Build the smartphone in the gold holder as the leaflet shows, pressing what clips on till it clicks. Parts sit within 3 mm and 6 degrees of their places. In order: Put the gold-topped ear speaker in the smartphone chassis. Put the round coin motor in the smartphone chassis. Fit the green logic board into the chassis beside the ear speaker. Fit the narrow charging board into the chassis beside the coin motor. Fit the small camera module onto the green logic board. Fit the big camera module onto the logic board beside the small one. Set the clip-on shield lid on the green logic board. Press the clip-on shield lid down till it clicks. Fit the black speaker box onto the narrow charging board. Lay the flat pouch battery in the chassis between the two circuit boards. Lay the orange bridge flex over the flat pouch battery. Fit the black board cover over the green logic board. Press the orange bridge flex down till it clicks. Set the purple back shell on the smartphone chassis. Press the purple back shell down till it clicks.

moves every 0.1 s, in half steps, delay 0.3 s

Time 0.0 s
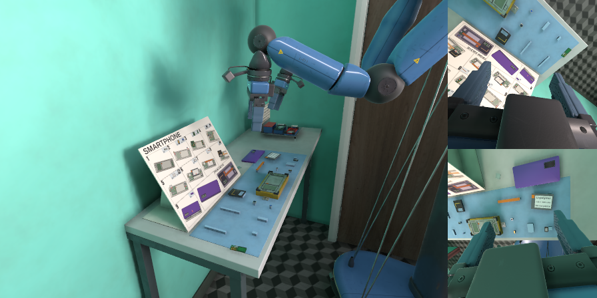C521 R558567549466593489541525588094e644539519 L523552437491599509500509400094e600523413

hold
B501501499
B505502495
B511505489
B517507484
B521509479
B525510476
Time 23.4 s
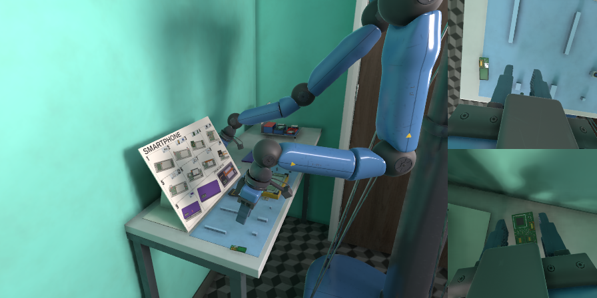C521 R480625541446584505508500600050e583546517 L509618408471595514542499591030e607568400

L492528484498496501500
hold
hold
hold
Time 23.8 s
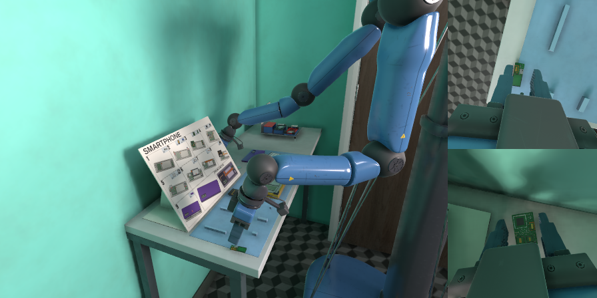C521 R480625541446584505508500600050e583546517 L504623394469595512534499594030e601568400

hold
R500510500
R500520500
R498518501
R500512500
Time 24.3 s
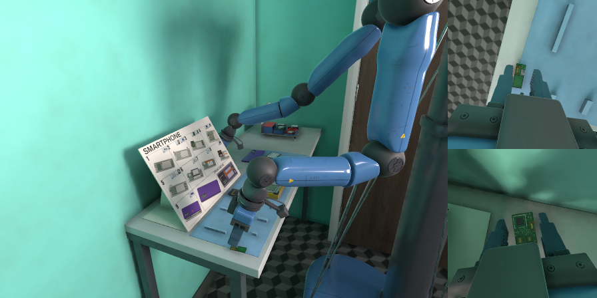C521 R480625541446584505508500600050e583546517 L503623394469595511533500594030e601568400

hold
hold
R500502500500500500484
hold
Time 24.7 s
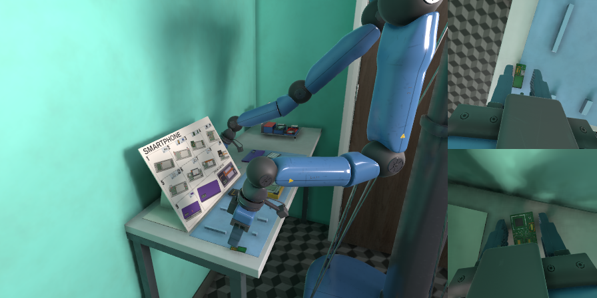C521 R480629541446584505508500600050e580543518 L503623394469595511533500594030e601568400

hold
hold
hold
L500500500
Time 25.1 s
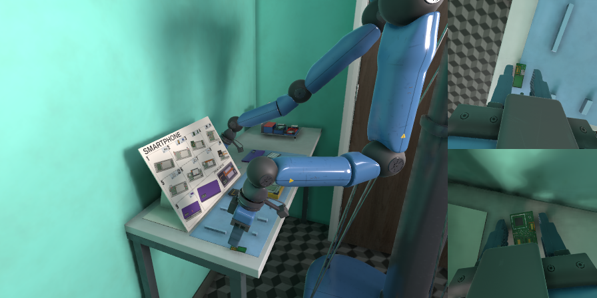C521 R480629541446584505508500600050e580542518 L504623394469594511533500594030e601568400

hold
hold
R500482500500500500496
R502460503
R515442519
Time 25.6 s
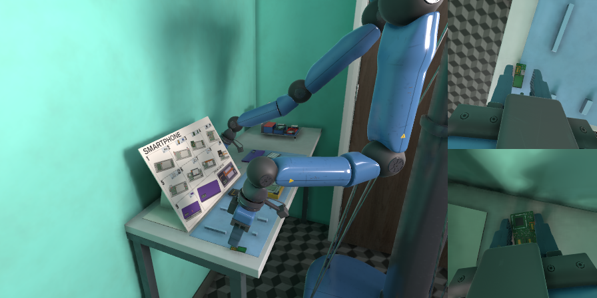C521 R480629541446584505508500600037e580543518 L503623394469594511533500594030e601568400

R535438530
R565460507
R591486477
R602500458
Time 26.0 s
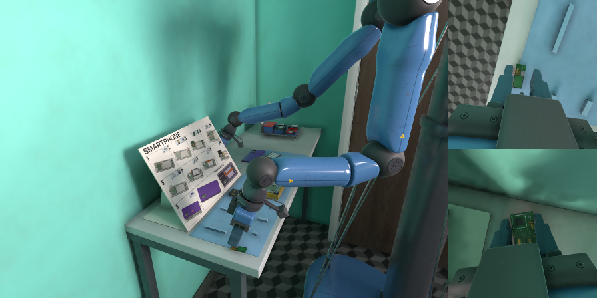C521 R481622543446584505508500600037e586548517 L503624394469595511533500594030e600568400

R601500449
R600500447
R598502449
R599502450
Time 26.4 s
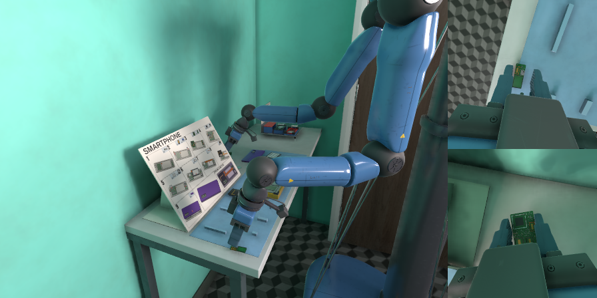C521 R499616540446584505509500600037e607561511 L503623394469595511533500594030e600568400

R598502449
R594502442500502500500
R582502433500506500500
R551502415500512500500
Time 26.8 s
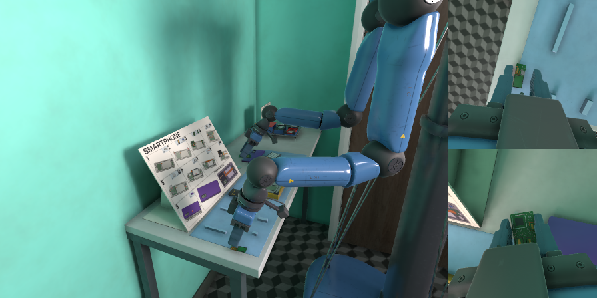C521 R521616529446584505509500600037e630568503 L503623394469595511533500594030e600568400

R520504400500518500500
R502504392499520498500
R497504391497522499500
R495504392498522501500
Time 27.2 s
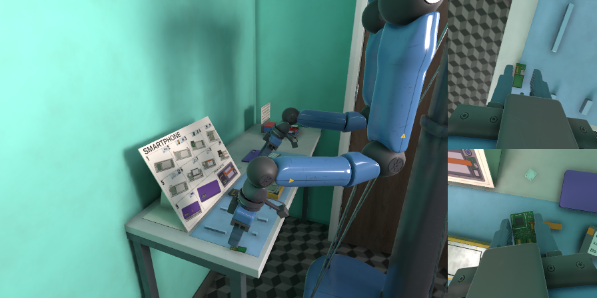C521 R538616514446584508514499599037e649568499 L504623394469594511533500594030e600568400

R498504393498522501500
R497504396497522499500
R497506403497520499500
R498514432499514498500
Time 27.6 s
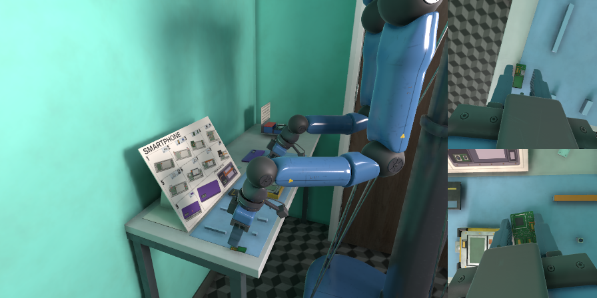C521 R539617490448584517530499595037e646568501 L503623394469595511533500594030e600568400

R499522462499508498500
R499516484
hold
hold
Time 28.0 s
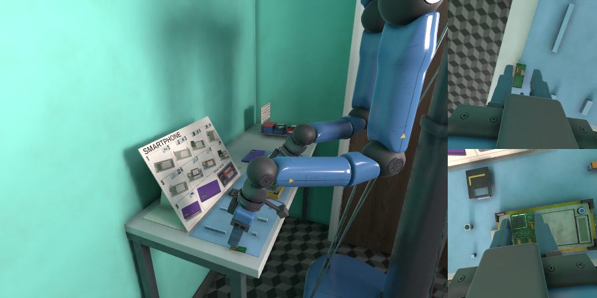C521 R538619470451584524544500590037e636568497 L503623394469595511533500594030e601568400

hold
hold
R500502500
R500506500500498500500
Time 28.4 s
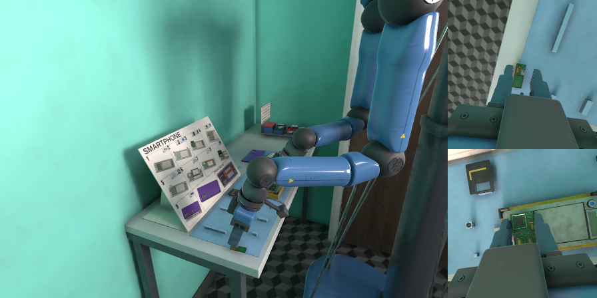C521 R538621468451584524545500589037e634568496 L503623394469595511533500594030e601568400

R500506500
R500506500
hold
hold
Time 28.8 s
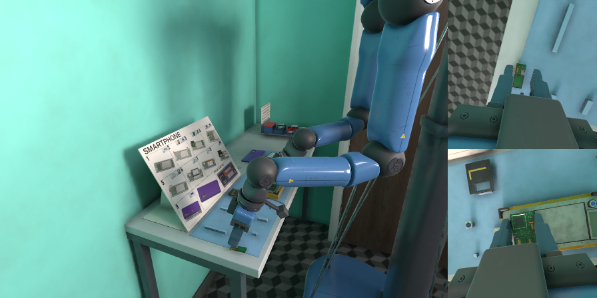C521 R538622468451584524544500590037e635568496 L503623394469595511533500594030e601568400

L497518499
L496534498500502500500
R502500499 L496530498
R502498499 L497518499
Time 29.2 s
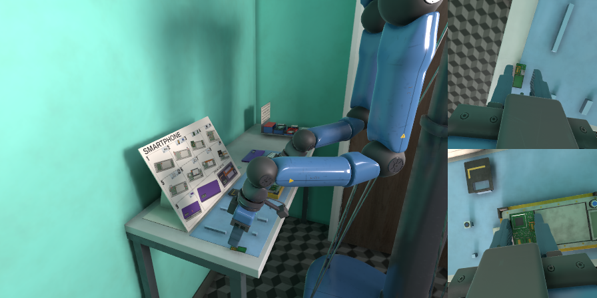C521 R538622468451584524544500590037e634568496 L503623394469595511533500594030e601568400

R503498501 L499508498
hold
R500500500
R499500498500500500510 L500504500500500500485
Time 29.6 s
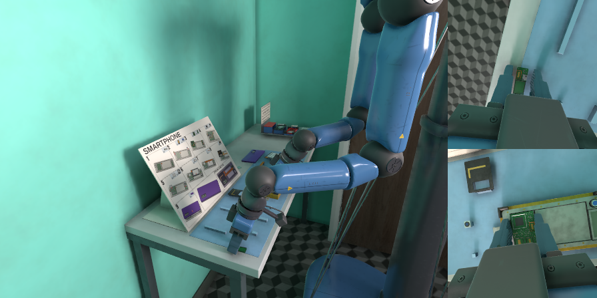C521 R538622468451584524544500590037e635568496 L503629394469595511534500594030e599568400

R499500498500500500508
hold
hold
L498504497500500500495
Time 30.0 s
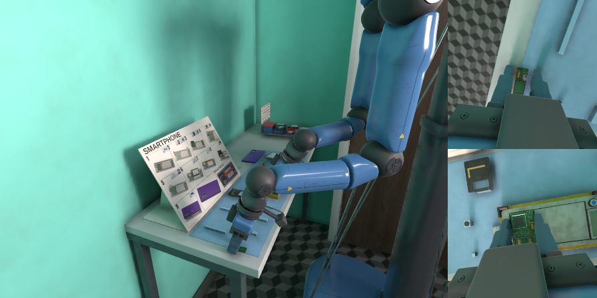C521 R538622468451584524544500590037e635568496 L503629394469594511534500594030e599568400

hold
hold
L502504499
hold
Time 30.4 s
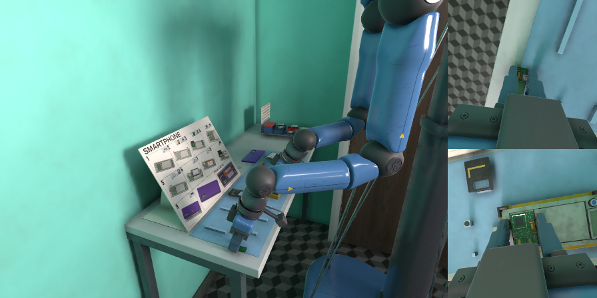C521 R539622468451584524544500590045e635568496 L503629394469594512534499594018e599568400

hold
R500496500
R500492500
R498494501
R498498501500502500500
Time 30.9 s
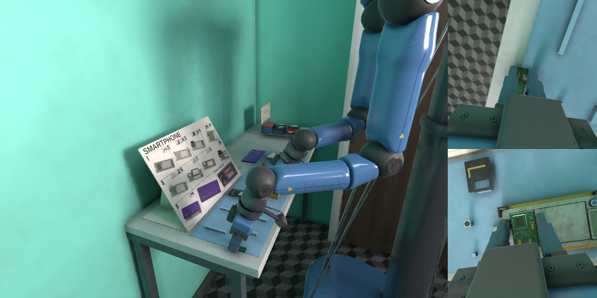C521 R538622468451584524544500590045e635568496 L503629394469594512534499594018e599568400

hold
hold
R500498500500500500460
R500498500500500500460
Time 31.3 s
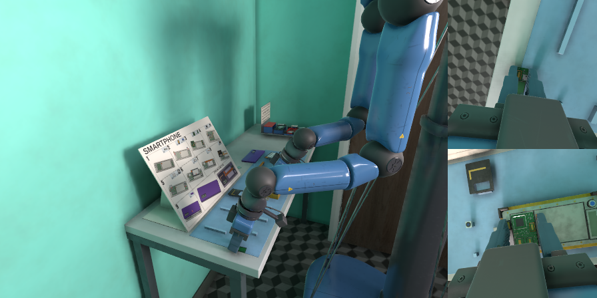C521 R538621468451584524545500589045e635568496 L503629394469594512534499594018e599568400

R500500500500500500460
hold
R500500500500500500469
hold
hold
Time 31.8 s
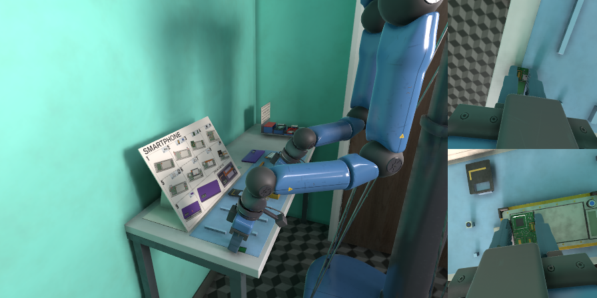C521 R538621468451584524545500589031e635568496 L503629394469594512534499594018e599568400

hold
hold
R500504500
R500506500
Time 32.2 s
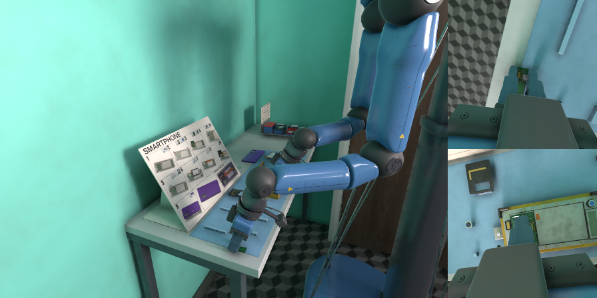C521 R538621468451584524545501589000e635568496 L503629394469594512534499594018e599568400

R500506500
R499504498
R497502499
R497504499
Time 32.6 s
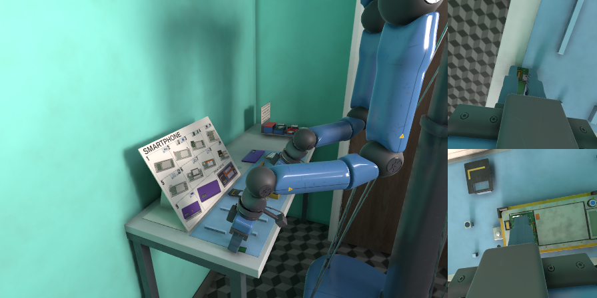C521 R538622468451584524545501589000e635568496 L503629394469594512534499594018e599568400

R496504501
hold
L500504500499500498500
hold
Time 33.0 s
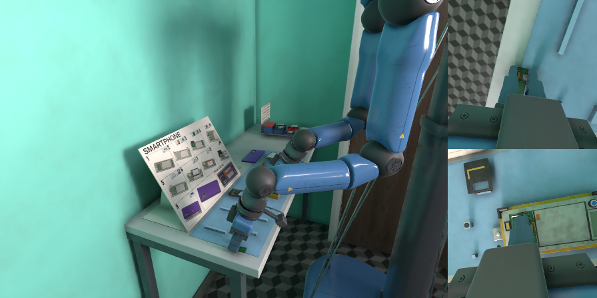C521 R538622468451584524545500589000e634568496 L503629394469594512534499594018e599568400

R497496499
R497490499500500500540
R497488499500500500540
R500490500500500500540
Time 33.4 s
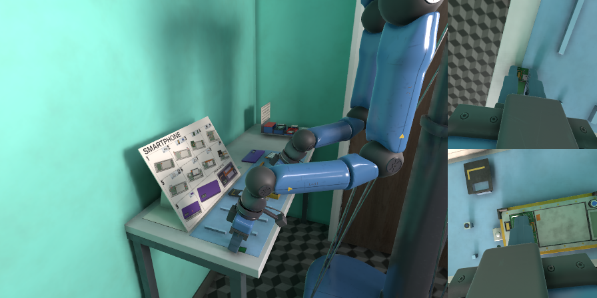C521 R538622468451584524545500589000e634568496 L503629394469594512534499594018e599568400

R500494500500500500540
R500498500500500500533
hold
hold
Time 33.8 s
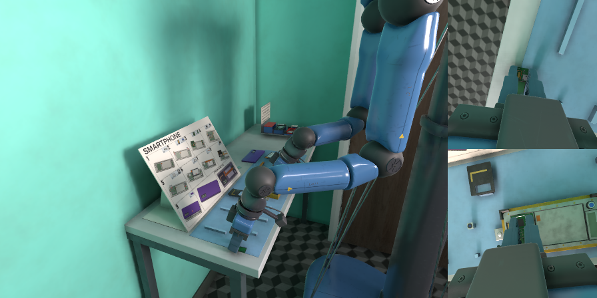C521 R538620468451584524545500589019e634568496 L503629394469594512534499594018e599568400

hold
R503490512 L502484499
R511480531501500497500 L502466503
R526484560498500494500 L510448522
R535494585494500492476 L523444545
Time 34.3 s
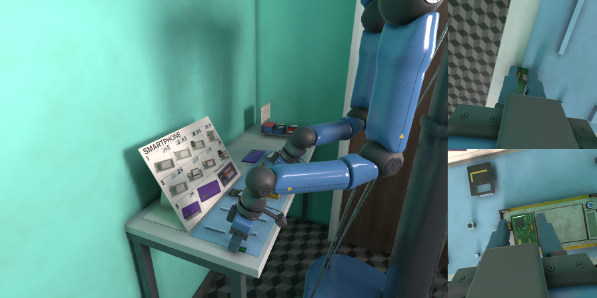C521 R538620468451584524545500589045e634568496 L503629394469594512534499594018e599568400

R541500597494500492500 L536462568500502500500
R542500602497500492500 L544486586500504500500
R542500602497500492500 L545500592500504500500
R541500600496500491500 L545502592502504499500
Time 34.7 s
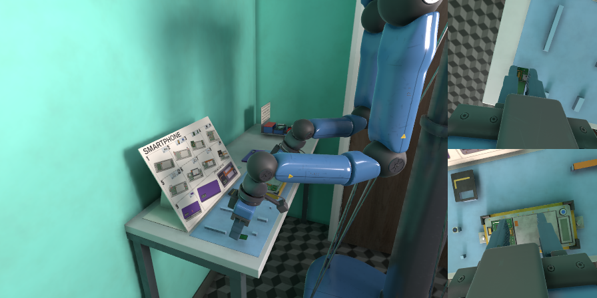C521 R542617480455586522545500589045e642568500 L505620399469595511534500594018e602568401

R540500599498500489500 L547500591
R541500600499500491500 L547500591503504501500
R542500602497502492500 L545502592
R542500602496502491500 L545500592500504500500
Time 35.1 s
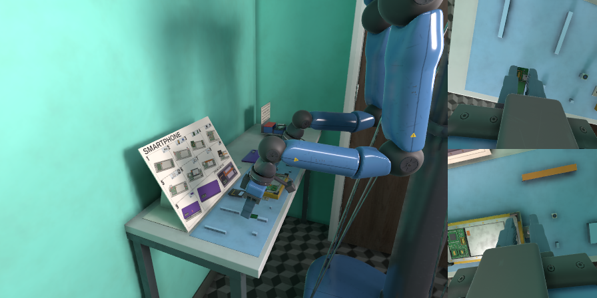C521 R552617503460590519544501590021e654567501 L515618418470595511537500593018e611568398

R539500597496500491500 L546500594
R534500590497500492500 L545500595502504499500
R528502570500500493500 L544500594
R520502547501500494500 L545500592502504499500
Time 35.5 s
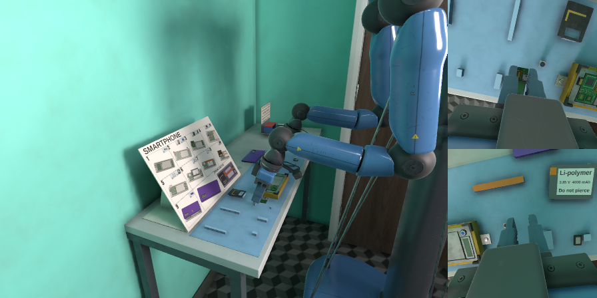C521 R561617525466593516544501590021e658567495 L525618439470595512539501592018e613567393

R508500523 L546500594502504499500
R500498507499502498500 L546500594502504499500
L545500592
R500500500 L545500592502504499500
